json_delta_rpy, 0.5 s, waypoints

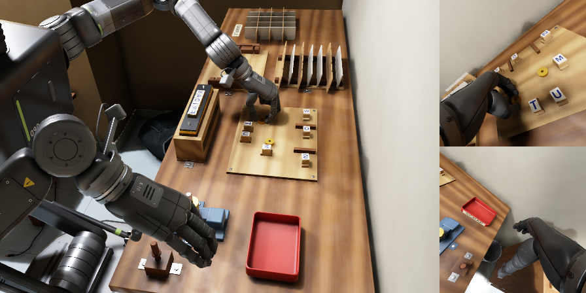R 503 -296 993, 0 0 -100, 100 0 0, 96, tips 15 -12 123, 21 106 124, 4 106 125, -13 107 122, -28 104 102. L 585 251 823, 0 0 -100, -100 -6 0, 17, tips 15 -28 125, 24 -60 125, 6 -60 125, -10 -40 63, -21 -39 57. Base. Camera 668 -618 1480, -18 73 -66, 98 19 -6

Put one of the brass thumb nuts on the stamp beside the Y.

{"right": {"position": {"x": 0.2, "y": 0.4, "z": 0.2}}, "left": {"position": {"x": -3.8, "y": 1.3, "z": 64.1}, "rotation": {"roll": 0.2, "pitch": 0.0, "yaw": 21.6}, "grip": 0.02, "thumb": {"thumb_x": 0.8, "thumb_y": -13.1, "thumb_z": -3.6}, "index": {"index_x": -1.2, "index_y": 5.9, "index_z": -1.9}, "middle": {"middle_x": -1.0, "middle_y": 7.0, "middle_z": -3.0}, "ring": {"ring_x": 0.1, "ring_y": -0.4, "ring_z": -5.2}, "little": {"little_x": 0.1, "little_y": -0.3, "little_z": -3.3}}, "base": {"forward": 0.1, "left": 0.1, "turn_left": 0.0}}
